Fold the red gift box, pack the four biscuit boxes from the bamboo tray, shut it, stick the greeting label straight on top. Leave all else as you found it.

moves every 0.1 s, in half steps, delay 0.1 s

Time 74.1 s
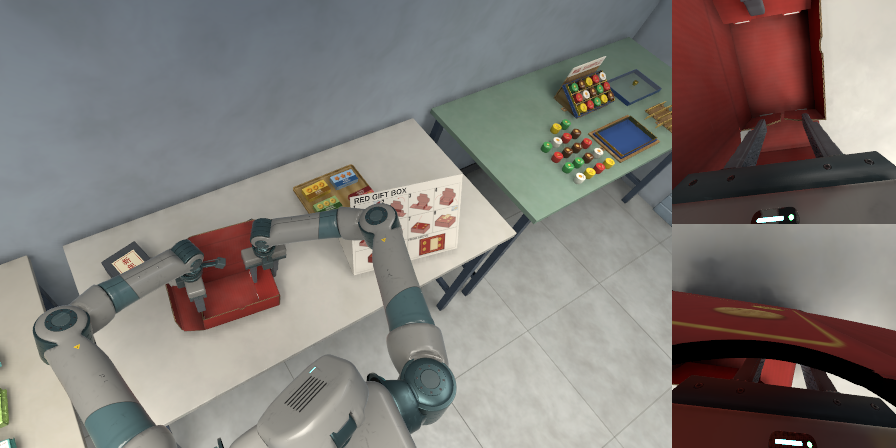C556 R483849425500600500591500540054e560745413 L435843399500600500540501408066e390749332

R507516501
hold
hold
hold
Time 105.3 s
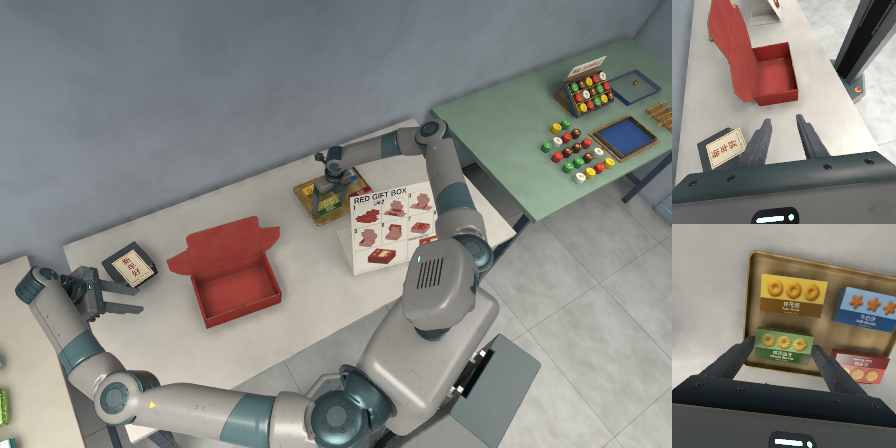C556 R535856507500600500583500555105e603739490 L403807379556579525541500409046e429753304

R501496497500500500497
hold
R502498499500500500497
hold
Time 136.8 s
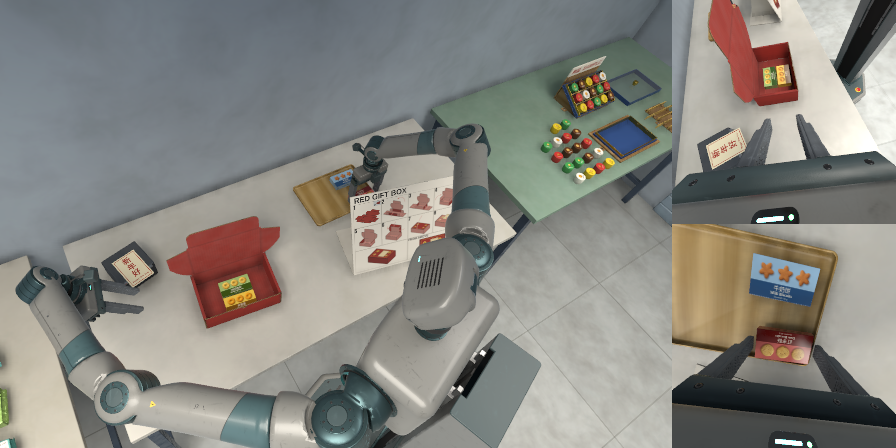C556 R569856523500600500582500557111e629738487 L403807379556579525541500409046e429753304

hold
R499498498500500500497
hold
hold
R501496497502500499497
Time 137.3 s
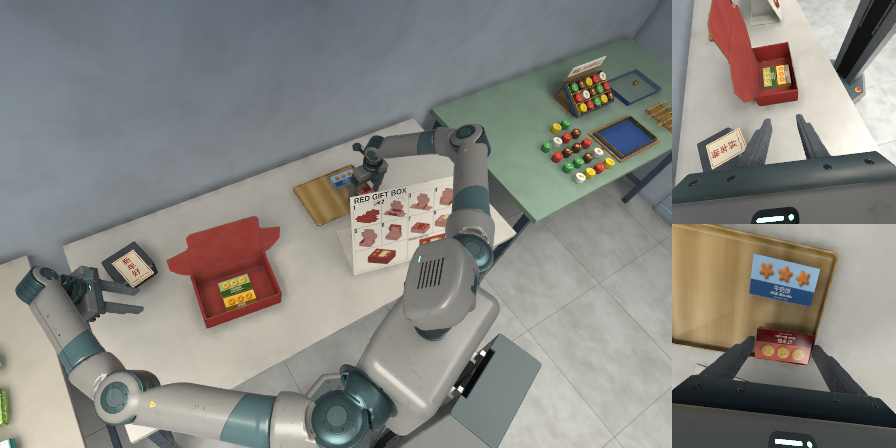C556 R569856523500600500582500557108e629738487 L403807379556579525541500409046e429753304

hold
R501496497500500500497
hold
R501498497500500500497
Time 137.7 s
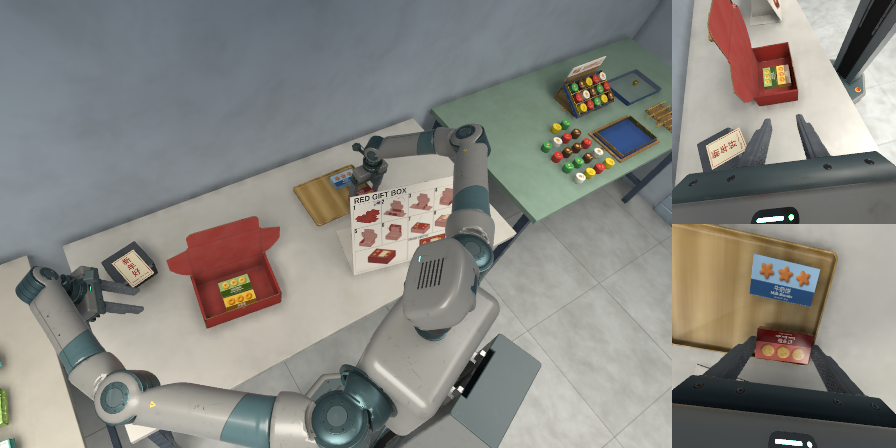C556 R569855523500600500582500557102e629738487 L403807379556579525541500409046e429753304

hold
R501498497500500500497
hold
hold
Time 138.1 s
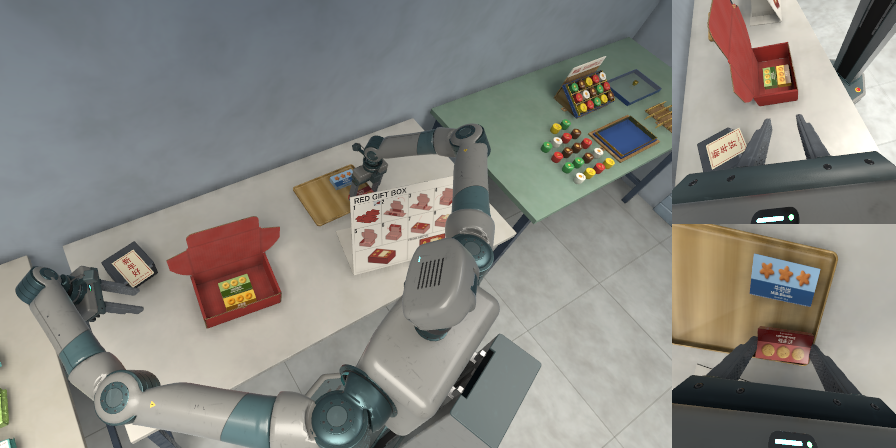C556 R569855523500600500582500557097e629738487 L403807379556579525541500409046e429753304

R501472497500496500500
R501428497500488500500
R490390494501478502500e528456496
R473374483500472500500
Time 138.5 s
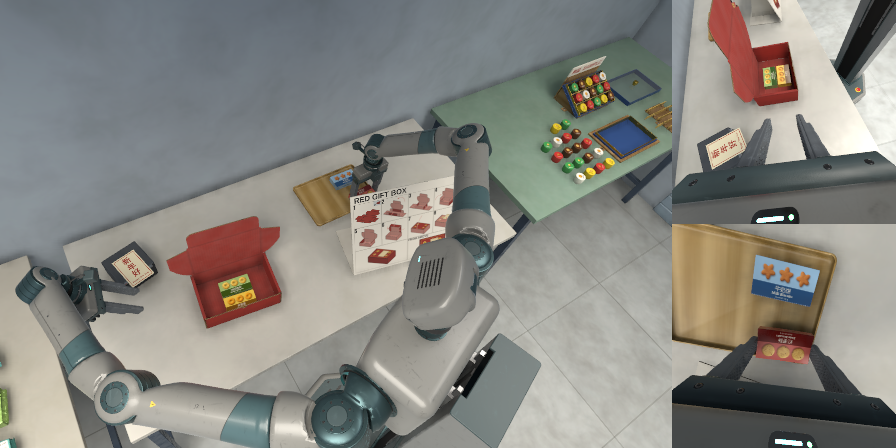C556 R569852523500600500581500559097e631737487 L403807379556579525541500409046e429753304

R443396467500470500500
R412432450499470498500
R388468440499472498500
R378488434499474498500e399490518
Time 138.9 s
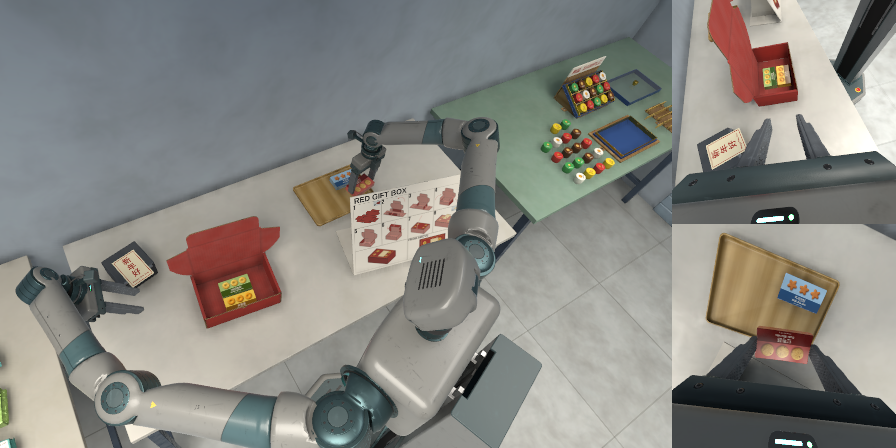C556 R561834519499600500570500571097e632730487 L403806379556579525541500409046e429753304

R375496433500474500500
R376498431501474502500
R378498430501474502500
R377498432500476500500e383500502
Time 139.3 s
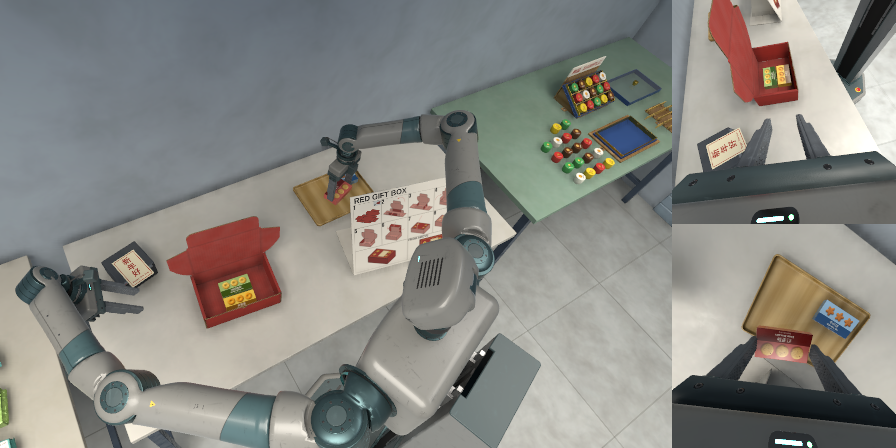C556 R540833508500600500558500582097e615728490 L403807379556579525541500409046e429753304

R380498429500474500500e378498498
R385498421500474500500
R408498404500472500500
R441496386501472502500
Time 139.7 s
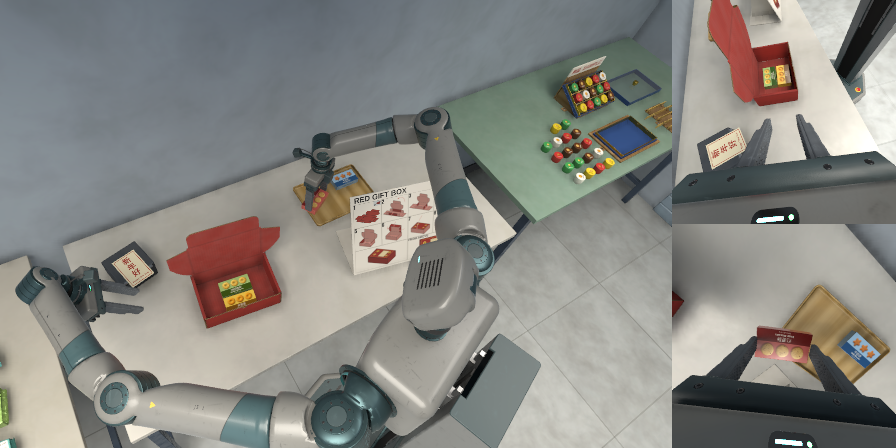C556 R517833494501600500543500590097e592728489 L403807379556579525541500409046e429753304

R475498370499472503500
R503496362499474503500e478494496
R515498360498474501500e475494495
R521498362500474500500e469494494
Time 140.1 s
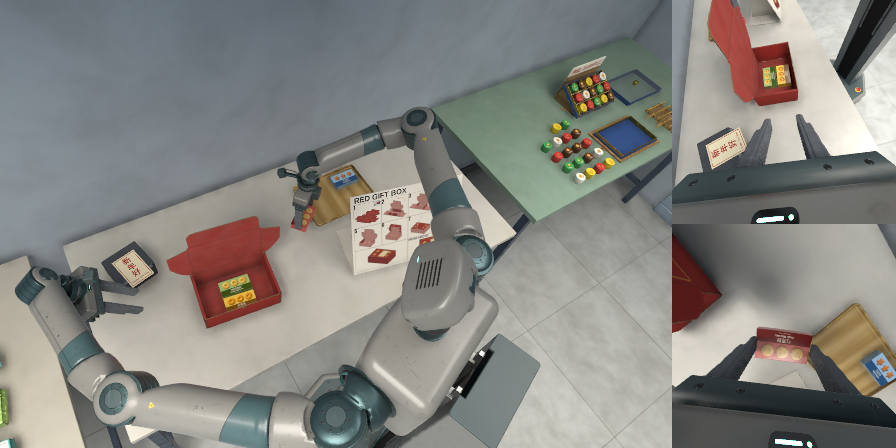C556 R513833472500600501528500596097e588727488 L403806379556579525541500409046e429753303

R517500359499474498500e454500491
R508498359497476499500e443504487
R489496363497476499500e422504481
R467498368498474501500e397510469
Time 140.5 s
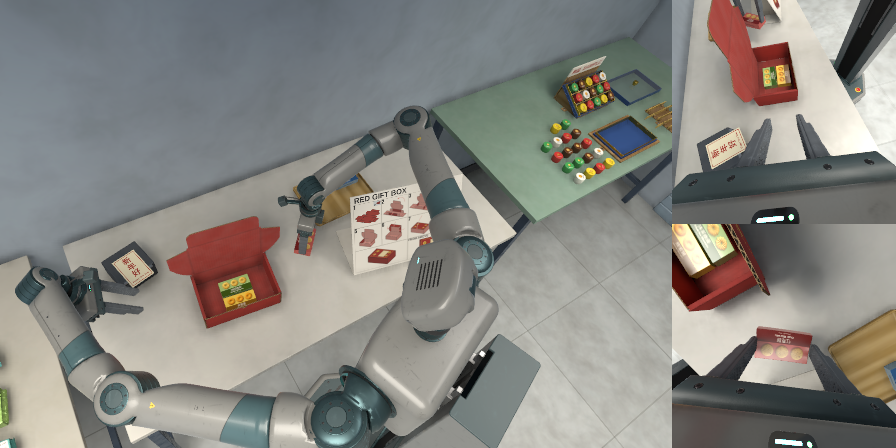C556 R515833452500600501515499599097e582727487 L403806379556579525541500409046e429753304

R436498382500474500500e382508462
R411498398500474500500e374508452
R392500417498474501500e373514441
R381498430498474501500e380514438
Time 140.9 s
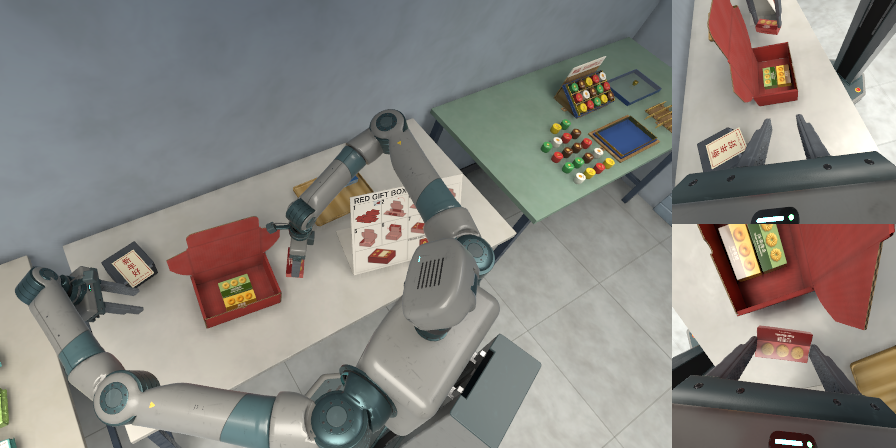C556 R506833431500600501500499600097e564728481 L403807379556579525541500409046e429752304

R375498438498474501500e387514434
R375496440500476500500e389514426
R376496439500476500500e397518424
R376496439501476502500e402520419
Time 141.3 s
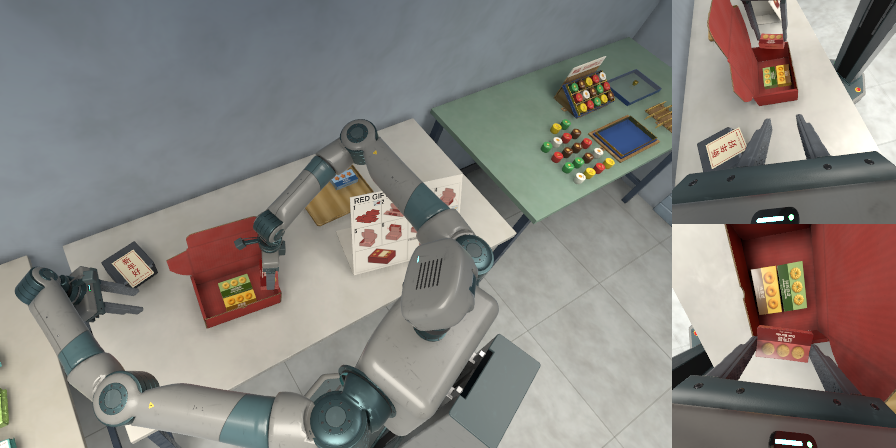C556 R483833418501600500483500599097e539730466 L403807379556579525541500409046e429753303

R375498440499474503500e405524413
R374500443499474503500e408524406
R372500449499474503500
R373506455499474503500
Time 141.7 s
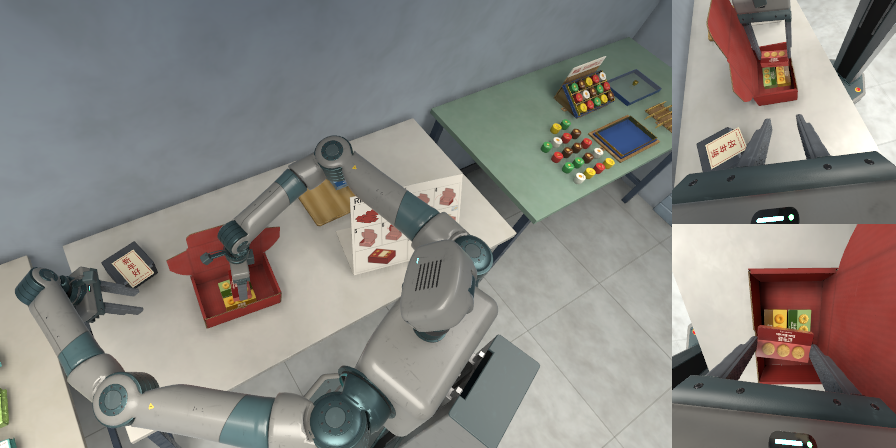C556 R463833409501600500470501595097e527733455 L403807379556579525541500409046e429753303

R398508467502480504500
R438504481502488504500
hold
R497498504
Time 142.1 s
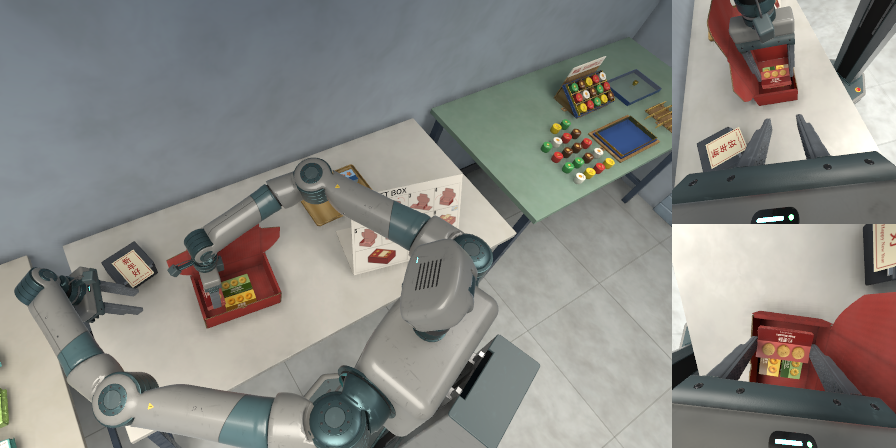C556 R444834402501600500458500591097e516738439 L402807378556579525541500409046e429753303

hold
hold
hold
R503528501
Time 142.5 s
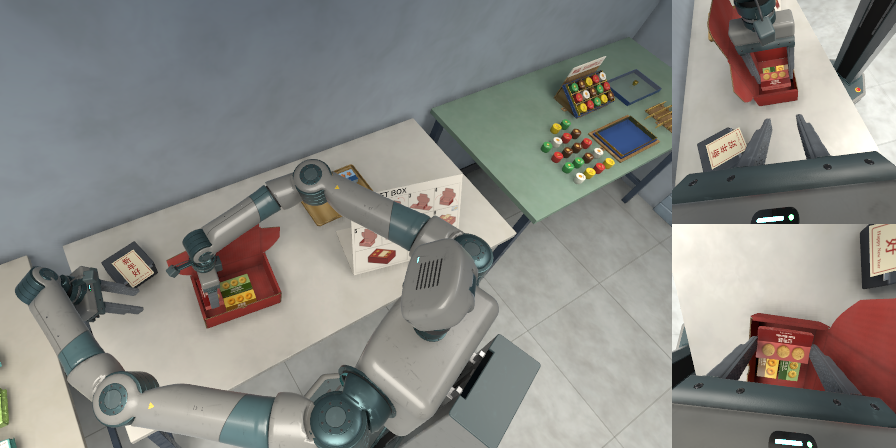C556 R444834403500600500458500591097e516738440 L403807379556579525541500409046e429753303

R504556503
R506574503
R504570503e496550480
R503560501e496542480
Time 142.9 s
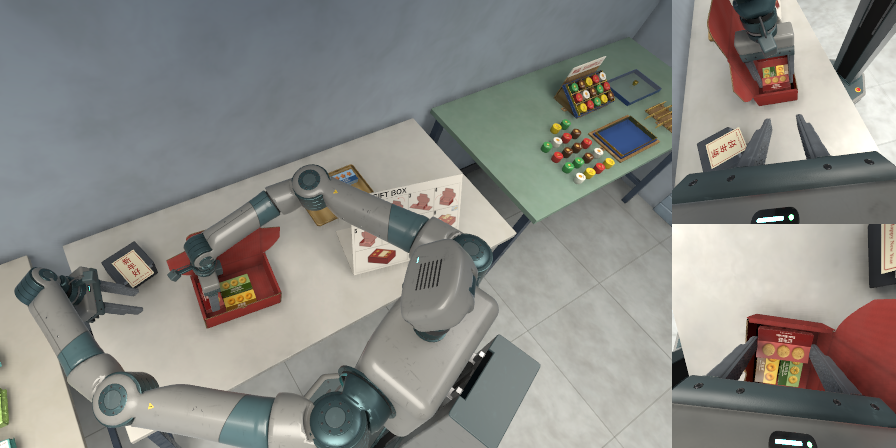C556 R444842403500600500458500591097e516743438 L403807378556579525541500409046e429753303

R502554499e496538480
R504546500
R505536502
R505522502
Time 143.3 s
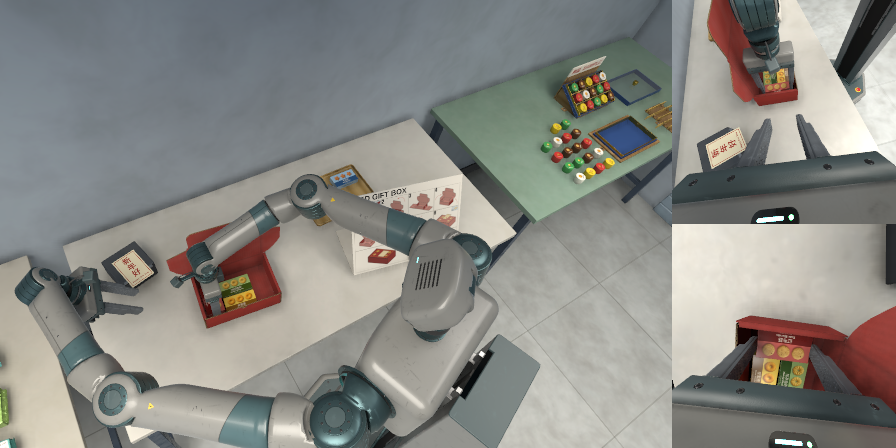C556 R444852403500600500458500591097e515750436 L403807379556579525541500409046e429753303

hold
hold
hold
hold
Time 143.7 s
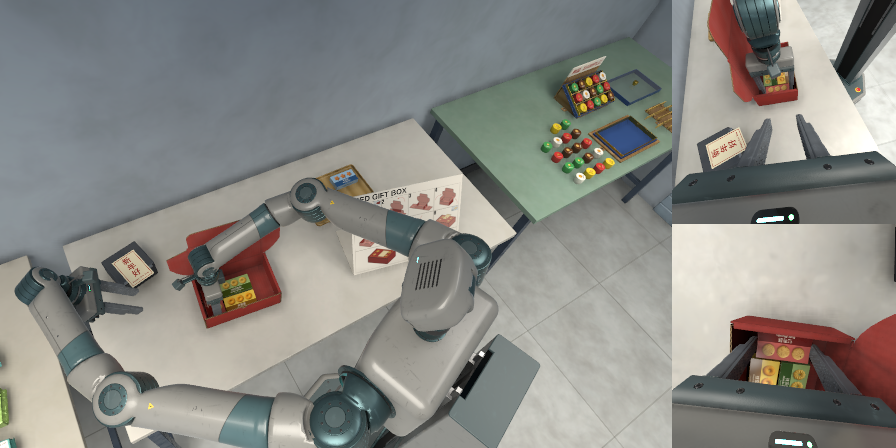C556 R445855403500600500458500591097e516752435 L403807379556579525541500409046e429753303

hold
R505498502
hold
R506496503
R505496502
hold
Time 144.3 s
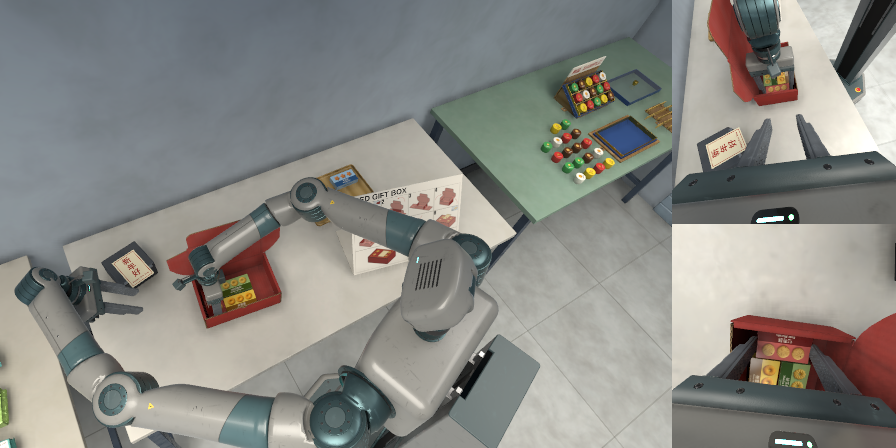C556 R445855403500600500458500591097e516752436 L403807379556579525541500409046e429753303

hold
hold
R502498499498500501509
hold
hold
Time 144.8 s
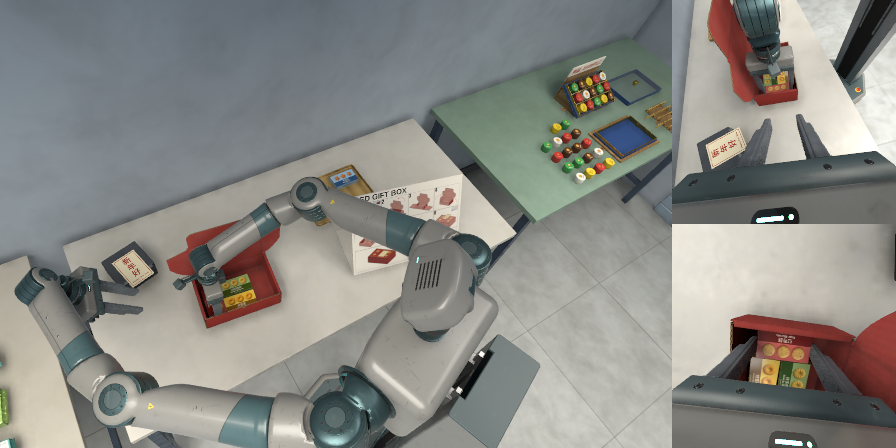C556 R445855403500600500458500591102e516752436 L403807379556579525541500409046e429753303

hold
R504490500
R504452500
R505406502e499440519
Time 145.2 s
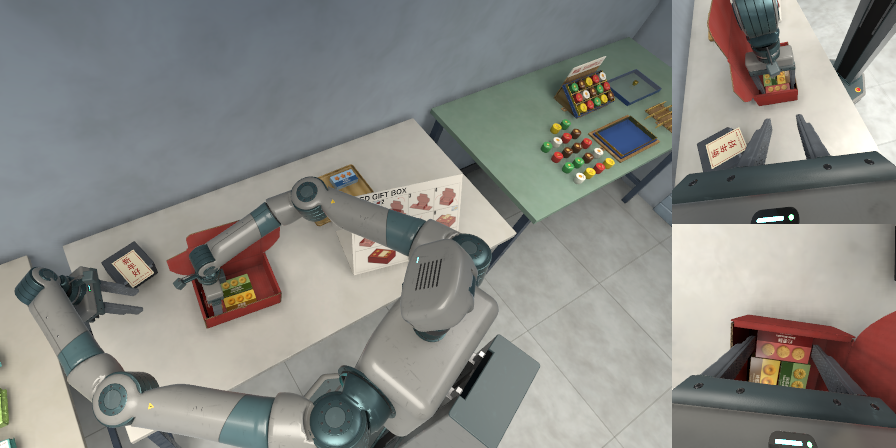C556 R445855403500600500458500591106e516752436 L403807379556579525541500409046e429753303

R512376501500502500500
R529378503502504499500
R565416515500512500500
R599458533500522500500e557456581
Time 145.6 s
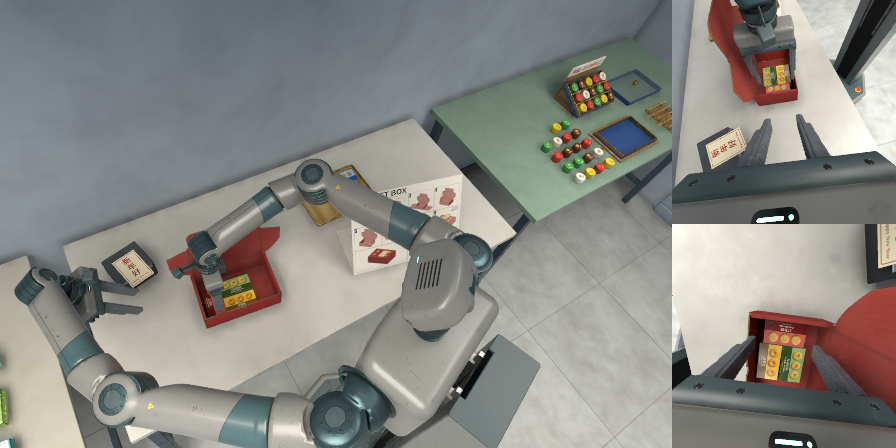C556 R447836403499600500459499591106e517740442 L403807379556579525541500409046e429753303

R624490549499528498500e574470592
R632500556499530498500e580478589
R634498559499530498500e585482586
R633500558499530498500e593488584
